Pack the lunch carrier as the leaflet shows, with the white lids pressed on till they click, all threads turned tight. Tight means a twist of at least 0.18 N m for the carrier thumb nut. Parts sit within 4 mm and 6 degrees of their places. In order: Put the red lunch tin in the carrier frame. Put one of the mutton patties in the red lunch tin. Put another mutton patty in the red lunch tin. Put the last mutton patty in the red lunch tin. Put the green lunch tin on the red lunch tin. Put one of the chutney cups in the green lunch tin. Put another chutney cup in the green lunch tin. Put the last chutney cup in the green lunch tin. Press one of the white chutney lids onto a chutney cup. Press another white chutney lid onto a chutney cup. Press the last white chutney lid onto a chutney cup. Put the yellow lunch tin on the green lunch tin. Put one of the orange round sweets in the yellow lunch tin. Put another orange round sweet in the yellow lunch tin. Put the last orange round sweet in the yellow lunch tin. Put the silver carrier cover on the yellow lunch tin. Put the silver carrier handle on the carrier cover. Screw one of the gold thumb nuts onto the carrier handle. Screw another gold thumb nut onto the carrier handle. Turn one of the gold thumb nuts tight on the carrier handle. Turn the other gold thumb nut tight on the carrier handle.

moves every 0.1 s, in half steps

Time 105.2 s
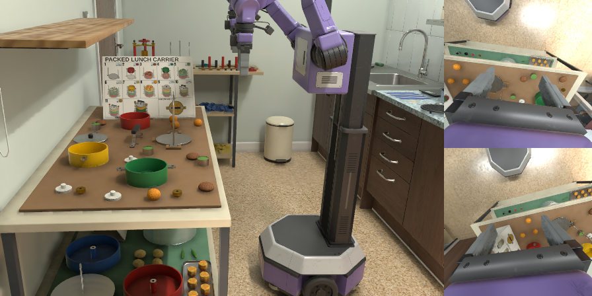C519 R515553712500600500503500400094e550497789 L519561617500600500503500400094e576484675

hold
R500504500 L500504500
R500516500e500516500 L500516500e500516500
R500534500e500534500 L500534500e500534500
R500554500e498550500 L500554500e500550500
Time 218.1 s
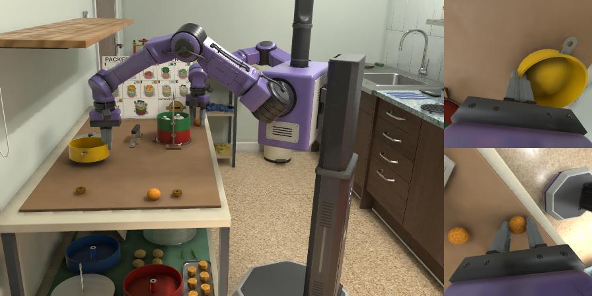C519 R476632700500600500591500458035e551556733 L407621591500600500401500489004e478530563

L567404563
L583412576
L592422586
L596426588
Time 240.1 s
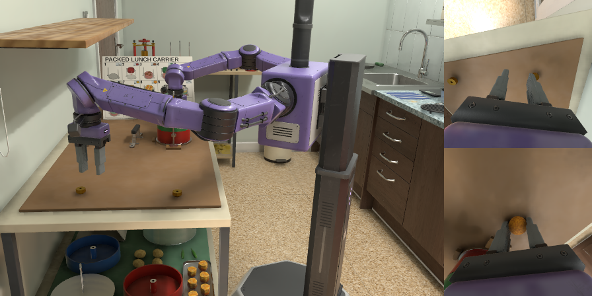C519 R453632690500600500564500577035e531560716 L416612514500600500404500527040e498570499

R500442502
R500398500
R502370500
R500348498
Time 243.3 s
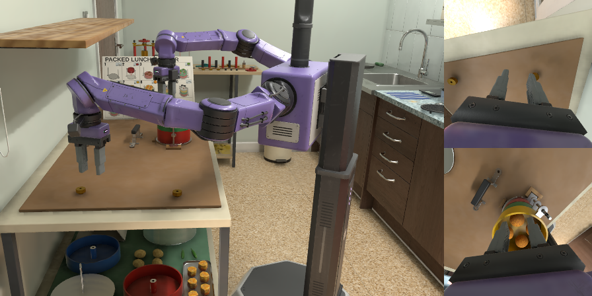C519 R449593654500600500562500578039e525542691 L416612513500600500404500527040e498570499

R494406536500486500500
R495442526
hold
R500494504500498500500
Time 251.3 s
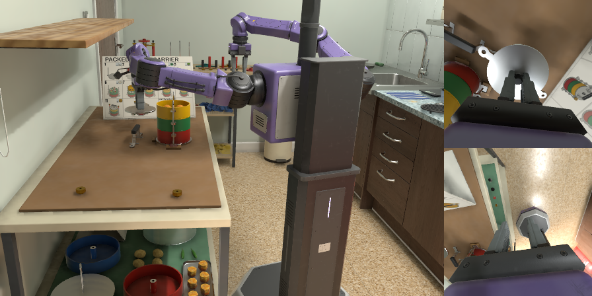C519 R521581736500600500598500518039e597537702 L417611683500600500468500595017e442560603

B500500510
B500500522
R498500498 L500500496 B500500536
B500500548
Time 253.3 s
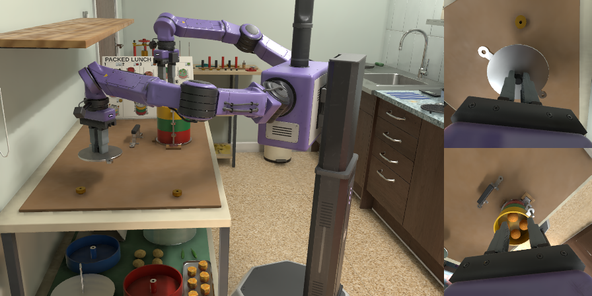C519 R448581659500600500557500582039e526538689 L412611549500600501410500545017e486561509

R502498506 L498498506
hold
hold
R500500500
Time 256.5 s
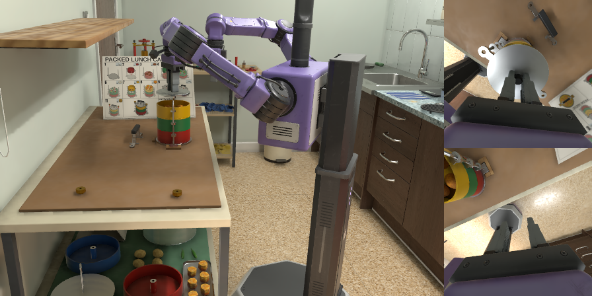C519 R494581688499600500513501599039e567534730 L456584647499600500442499582017e476533565

L500502502
L500508500
L500516500
L500524500
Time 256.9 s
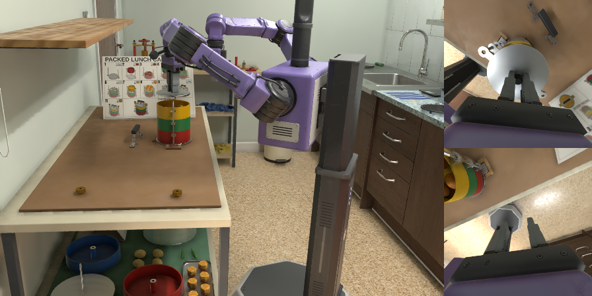C519 R494581688499600500513501599039e567534730 L456585648499600500442499582017e475533566

L500526500
L500520500
hold
hold
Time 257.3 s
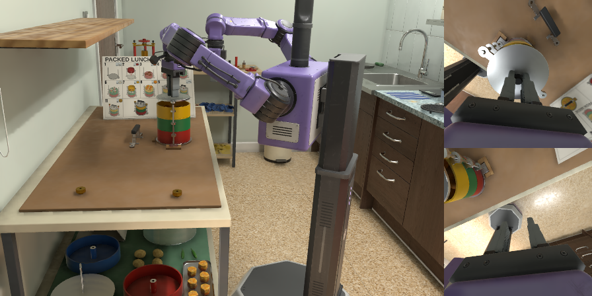C519 R494581688499600500513501599039e567534730 L456589648499600500442500582017e475535565

hold
L500512500
L500524500e492514496
L500530498e490518496
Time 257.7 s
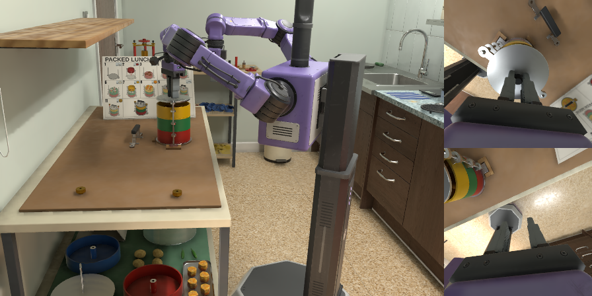C519 R494581688499600500513501599039e567534730 L456591648499600500442499582017e474535565

L500526500
L500518500
hold
hold
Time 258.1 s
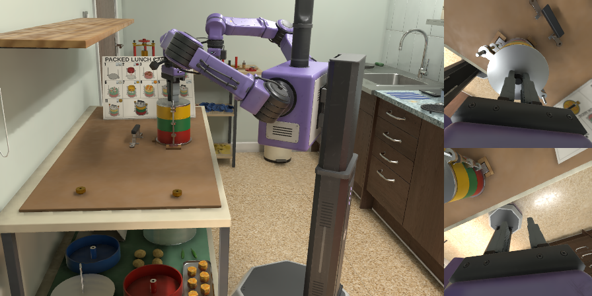C519 R494581688499600500513501599039e567534730 L456594648499600500442500582017e473537565

hold
hold
hold
L500500500502500500513
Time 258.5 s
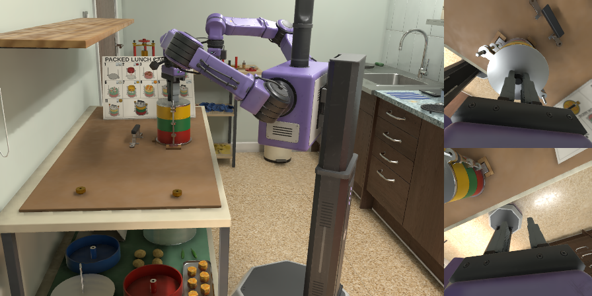C519 R494581688499600500513501599039e567534730 L456594648499600500442500582017e473537565

L500502500
hold
L500488500
L500468500500498500500
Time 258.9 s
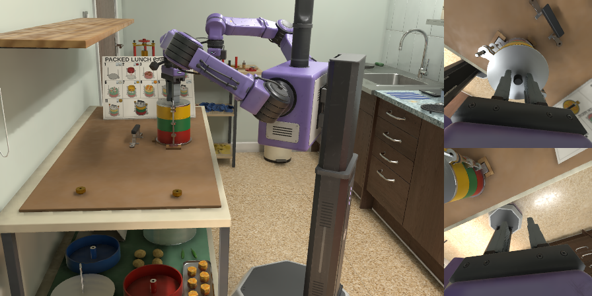C519 R494581688499600500513501599039e567534730 L456595648499600501442499581030e473537565

L486446505500490500500
L464436512500478500500
L433452519500460500500
L405480526500444500500e505508562
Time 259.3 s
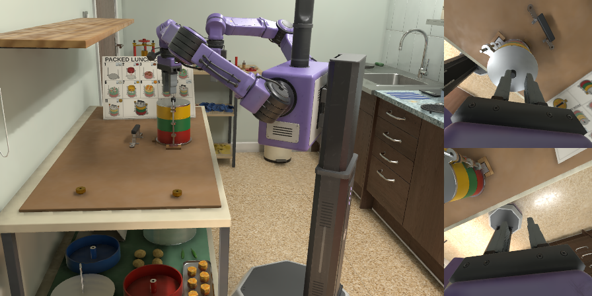C519 R494581688499600500513500599039e567534730 L451585649499600501434499575030e476534569

L391516521500432498500
L388540509500426500510
L395560491500422500500
L405574474500422502500
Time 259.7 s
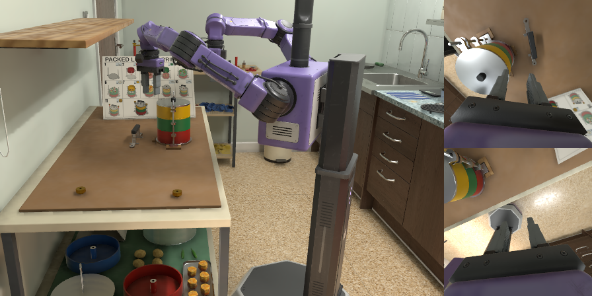C519 R494581688499600500513501599039e567534730 L435588652500600500412500547040e475538579

L420592465500430500500
L436612465500442502500e476548491
L457616472500460500500
L477606483500476502500
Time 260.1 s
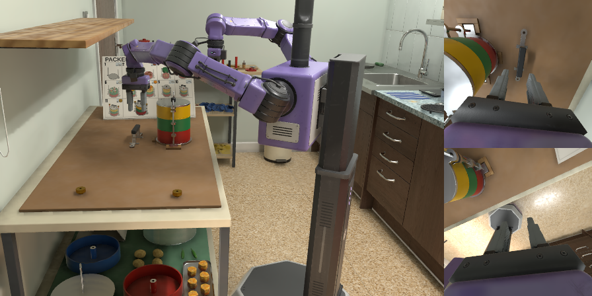C519 R494581688499600500513501599039e567534730 L422604646500600500400500509040e471546579

L490574492
L498538498
hold
hold
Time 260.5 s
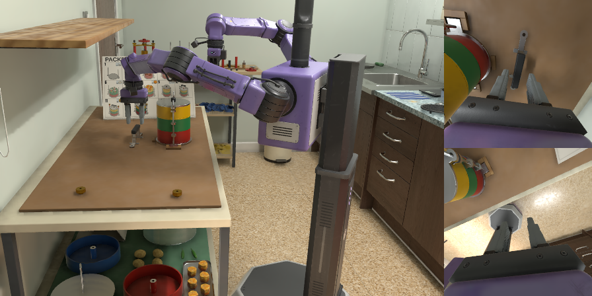C519 R494581688499600500513501599039e567534730 L419616645500600500400500502040e470549579

hold
L500516500
L500534500
L500550500
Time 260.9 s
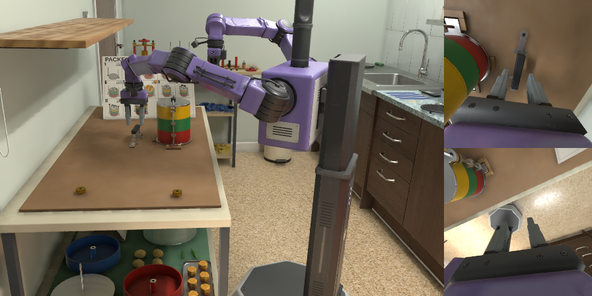C519 R494581688499600500513501599039e567534730 L419618645499600500400499502040e470550579

L500548500
L500534500
hold
hold
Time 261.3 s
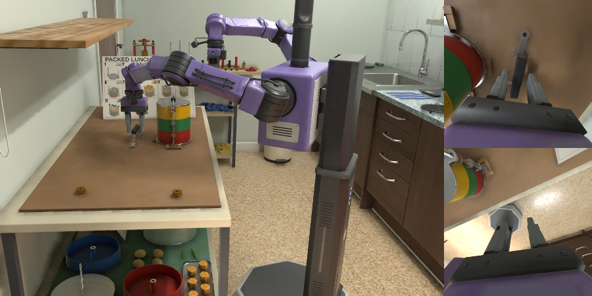C519 R494581688499600500513501599039e567534730 L419625645500600500400500502040e469553579

hold
L500500500500500500460
L500500500
hold
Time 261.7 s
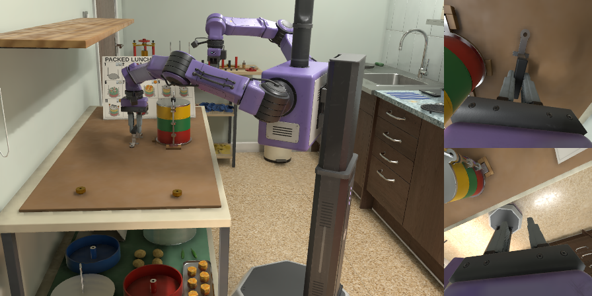C519 R494581688499600500513501599039e567534730 L419625645500600500400500502017e469553579

hold
hold
hold
L500476500
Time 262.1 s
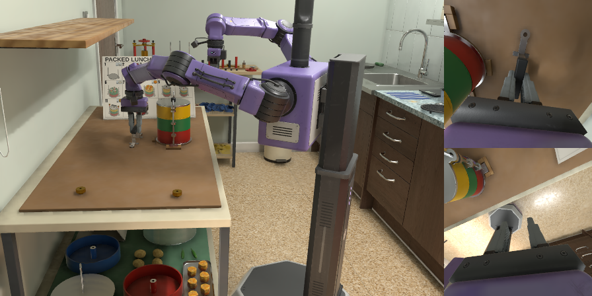C519 R494581688499600500513501599039e567534730 L419625645499600500400499502017e469553579

L502446500
L504404500e508466494
L510374500
L522358501500498498500
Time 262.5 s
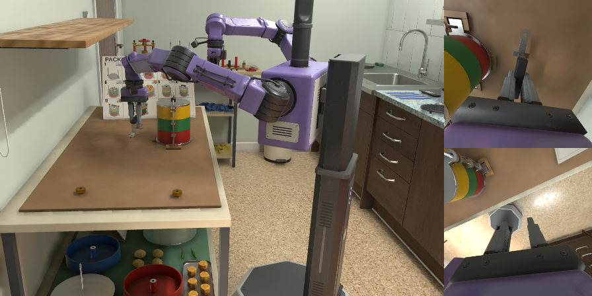C519 R494581688499600499513501599039e567534730 L420615645499600500400499502017e470548578

L538356502500496500500
L562366505500494500500
L582374506500492500500
L598384506500490498500e539430474
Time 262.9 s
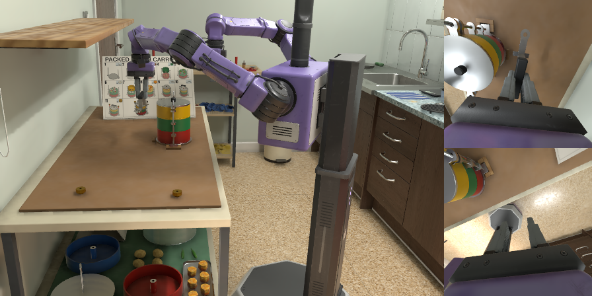C519 R494581688500600499513501599039e567534730 L429589646499600500400499499017e476535575

L606394507500490498500
L618424509500490498500
L622458509498490498500
L600500508
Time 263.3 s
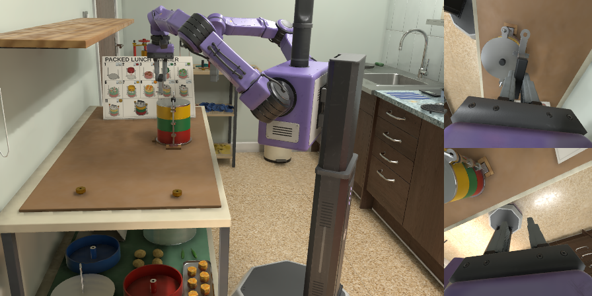C519 R494581688499600499513501599039e567534730 L447574647499600500400499493017e483524571

L566526503
L530530501500498498500
hold
L502506500
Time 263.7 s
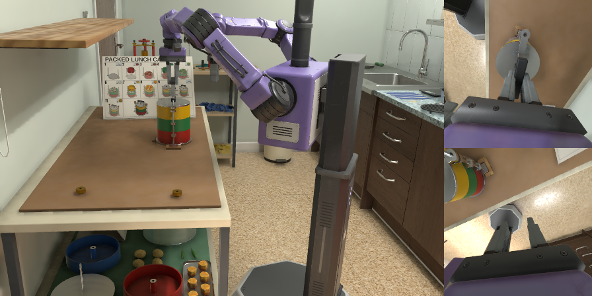C519 R494581688499600500513501599039e567534730 L456578647500600500400500491017e485522569

hold
hold
hold
L500508502
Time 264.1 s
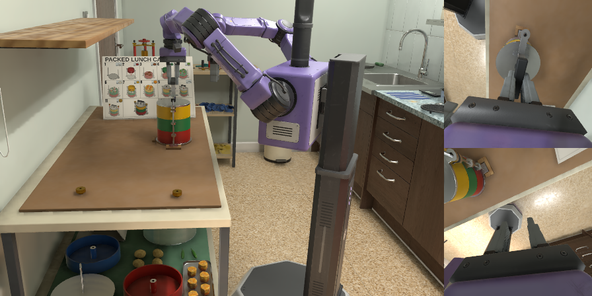C519 R494581688499600500513501599039e567534730 L456578648500600500400500491017e485522569

L500516502498498500500e492508502
L500524502
L500524500
L500518500
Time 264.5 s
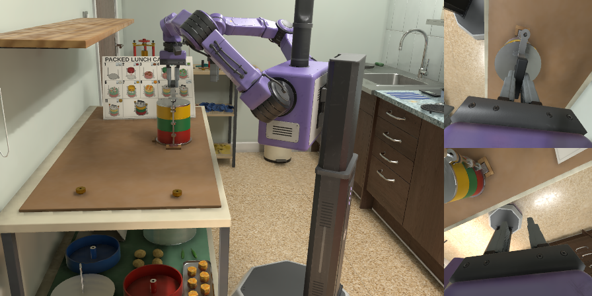C519 R494581688499600500513501599039e567534730 L456581648500600499401500490017e484523569

hold
hold
hold
L502508500
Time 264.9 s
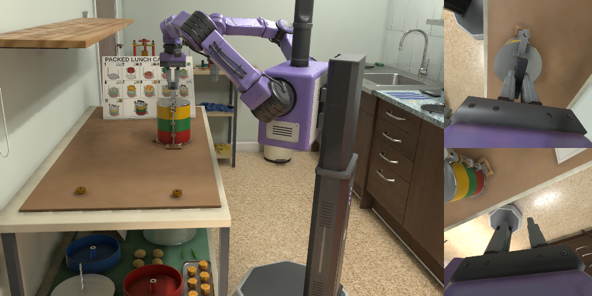C519 R494581688499600500513501599039e567534730 L456582648500600499401500490017e483524569

L502516500
L500522500
L500520500
hold
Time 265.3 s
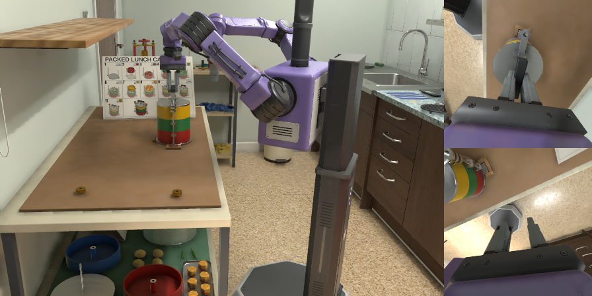C519 R494581688499600500513501599039e567534730 L456585648500600499400500490017e483524569

hold
L502502500500500500500
hold
hold
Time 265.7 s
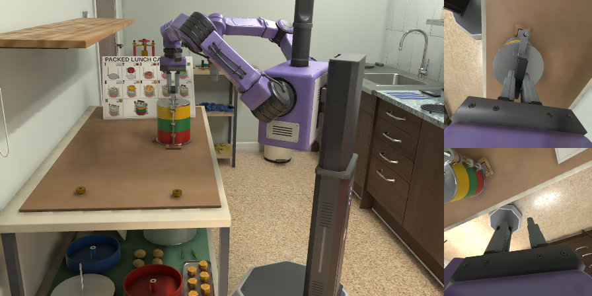C519 R494581688499600500513501599039e567534730 L456586648499600499400499490017e483524568

hold
hold
hold
L500502500498500500513
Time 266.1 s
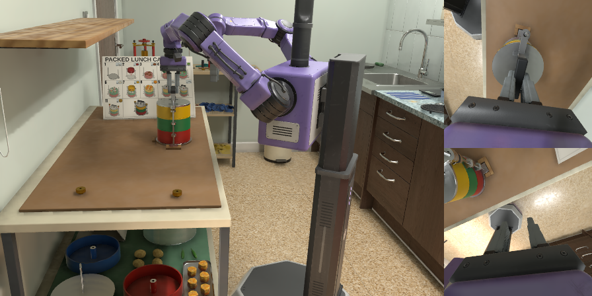C519 R494581688499600500513501599039e567534730 L456586648499600499400499490017e483524568

hold
hold
hold
L500486498
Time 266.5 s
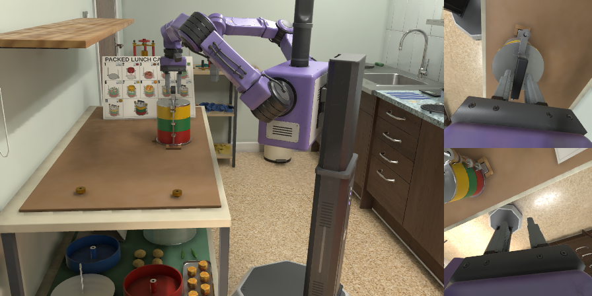C519 R494581688499600499513501599039e567534730 L456586648499600499400499490030e483524569

L500462496
L503442478
L508436448
L512460411e512486409
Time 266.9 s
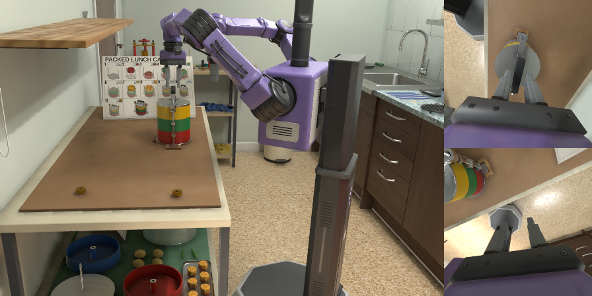C519 R494581689499600499513501599039e567534730 L456579645499600499400499490030e485521566

L515498381e505500380
L516532363500500498500
L516552355
L518558353500500498512
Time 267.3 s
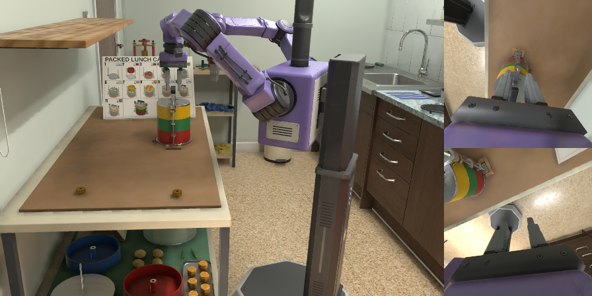C519 R494581688499600499513501599039e567534730 L459581624499600499401499490030e486522544

L520560353e520560353
L520560353e526578355
L520562353e524608357
L520562353e528642361
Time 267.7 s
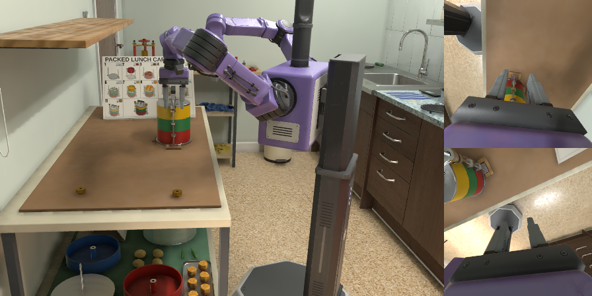C519 R494581688499600499513501599039e567534730 L462590599499600500400499490042e490535519

L520562353e535672372
L520562353e551692390
L520562353e570700411
L518560353498500500500e593698434
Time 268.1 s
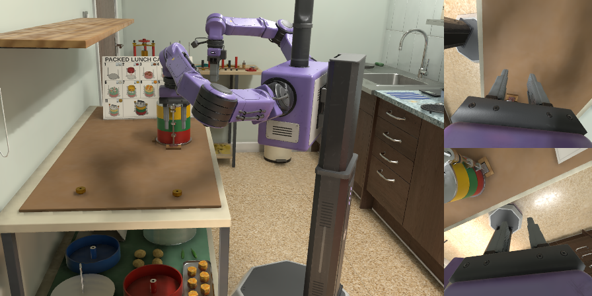C519 R494581688499600499513501599039e567534730 L465601574500600501400500490042e498566499

L518560353e614670455
L518562353e635626466
L520562351e647582474
L520560351496500498500e649554482
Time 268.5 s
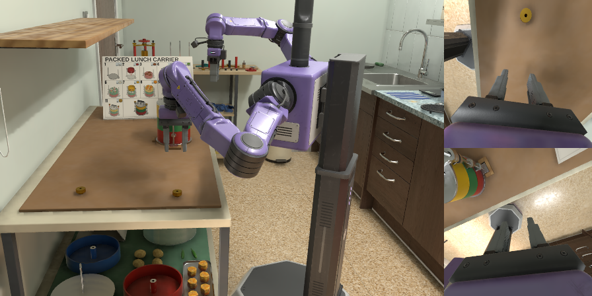C519 R494581688499600499513501599039e567534730 L468611550499600501400499491042e519591492

L520558353e640532492
L517556373e616522501
R500500500 L512554405e586522506
L507544442e554518508
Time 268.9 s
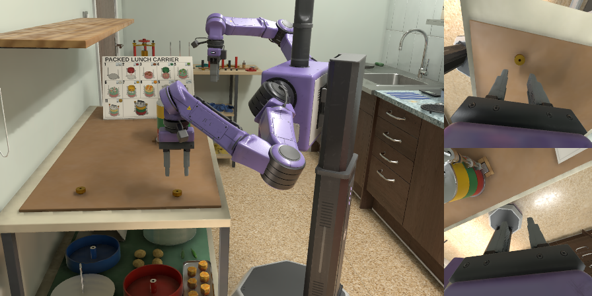C519 R494581688499600499513501599039e567534730 L471620528500600501400500491042e540597492

hold
L502512490
hold
hold
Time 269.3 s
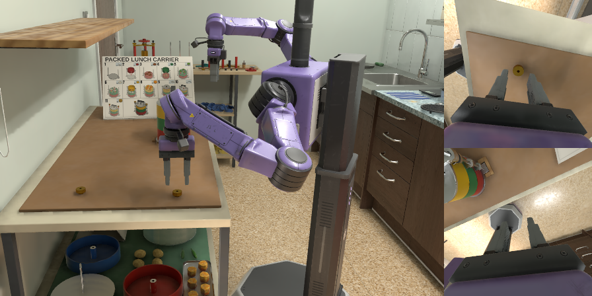C519 R494581688499600500513501599039e567534730 L471624524500600500400500491042e543598493

hold
L500516498e508504502
L500532496e514506503
L500546496e518510505
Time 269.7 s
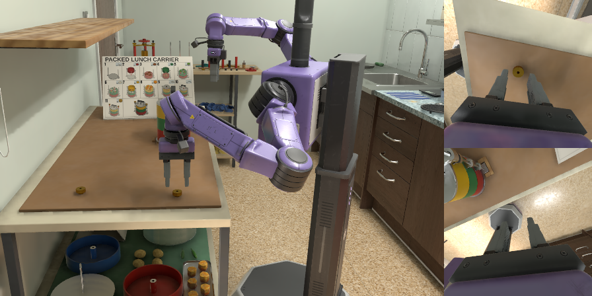C519 R494581688499600500513501599039e567534730 L471626524500600500400500491042e544599493

L500546498e518510505
L500534500e512506503
hold
hold
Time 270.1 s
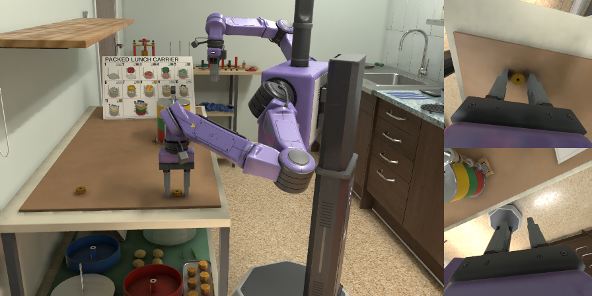C519 R494581688499600500513501599039e567534730 L471632524500600500400500491042e546600494

hold
hold
L500500500500500500460
L500500500500500500460
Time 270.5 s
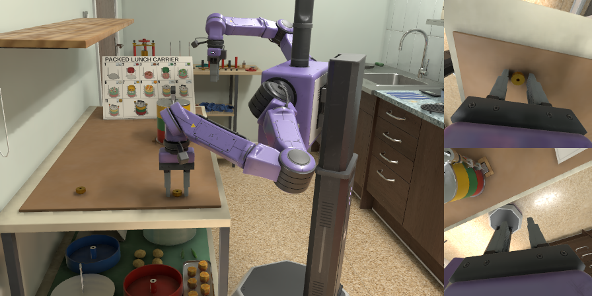C519 R494581688499600500513501599039e567534730 L471632524500600500400500491025e546600494

L500500500500500500475
hold
hold
hold
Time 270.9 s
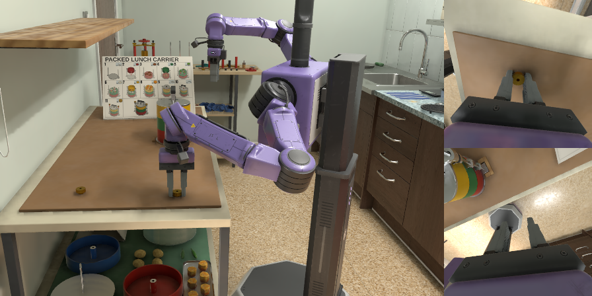C519 R494581688499600500513501599039e567534730 L471632524500600500400500491025e546600494

L500478506
L499456518
L494438550
L490436585
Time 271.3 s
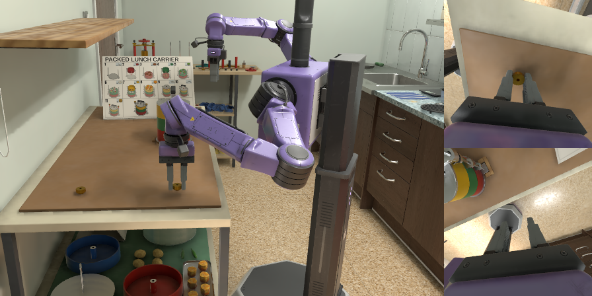C519 R494581688499600500513500599039e567534730 L471628525500600500400500491025e543595492

L485434615
L484434629
L482432635
L484432637
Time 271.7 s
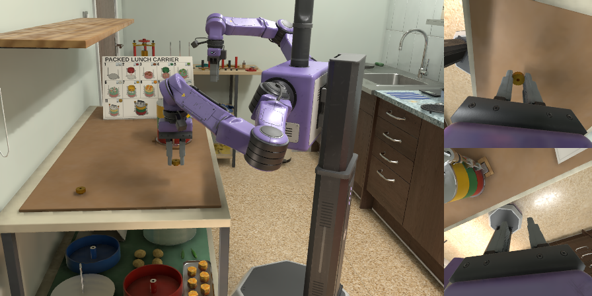C519 R494581688499600500513500599039e567534730 L468616547500600499400500491025e525582489

L484432637
L484432637
L482430637
L482430637
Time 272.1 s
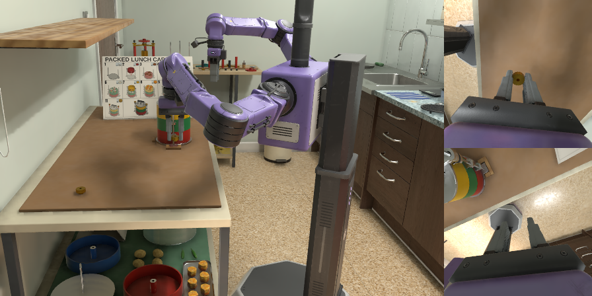C519 R494581688499600500513500599039e567534730 L465604570500600499400500491025e500571497

L482430637
L484430637
L482430637
L482430637
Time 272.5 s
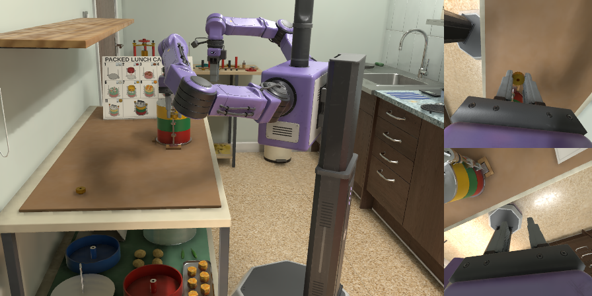C519 R494581688499600500513500599039e567534730 L462593593501600499400500491025e482558514

L482434639
L482436641
L482442643e464444636
L482448645502498502500e474454639
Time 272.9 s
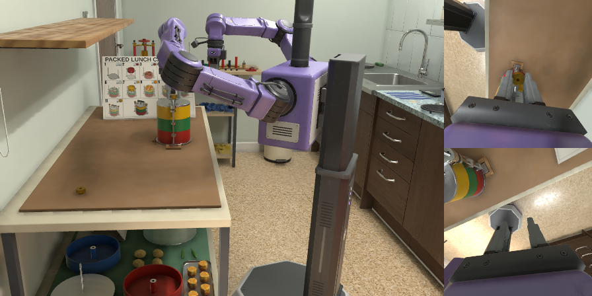C519 R494581688499600500513500599039e567534730 L460582617501600499400501491025e473546537

L482456647e482466643
L480464647e494470646
L480472649e504480650
L482484649e515490654
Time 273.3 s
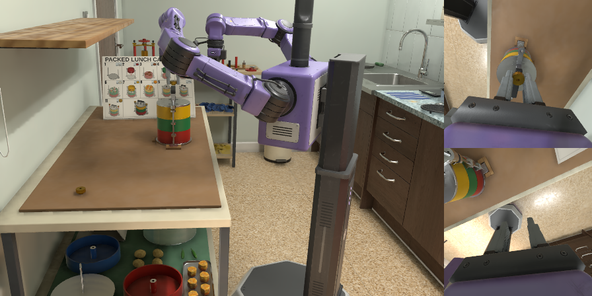C519 R494581688499600500513500599039e567534730 L457576638501600499400501490025e471540562

L484500645e522506649
L484520631e526520635
L486544595
L488560557
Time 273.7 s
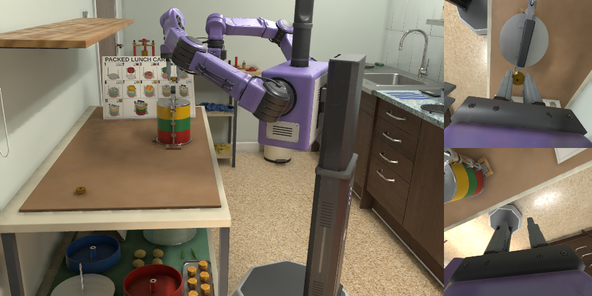C519 R494581688499600500513501599039e567534730 L455578664501600499400501490025e475542586

L493550522
hold
L496506500
hold
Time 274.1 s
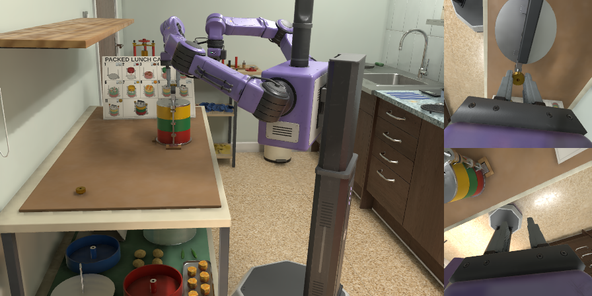C519 R494581688499600500513500599039e567534730 L454584667500600500400500490025e475545587

hold
L500510500
L500518500
L500526500
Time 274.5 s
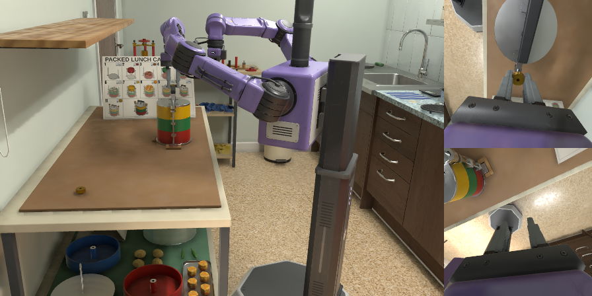C519 R494581688499600500513501599039e567534730 L454585668500600500400500490025e474546587

L500526500
L500528500
L500528500e492518494
L500522500e492518498
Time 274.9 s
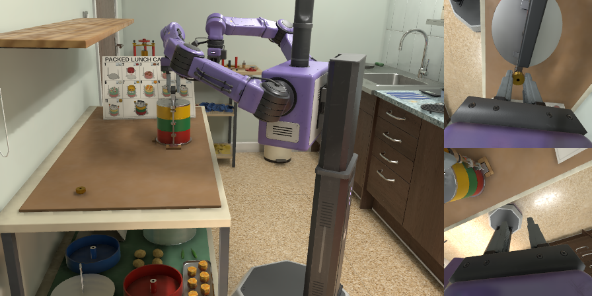C519 R494581688499600500513501599039e567534730 L454589668500600500401500490025e473548587

hold
hold
hold
hold
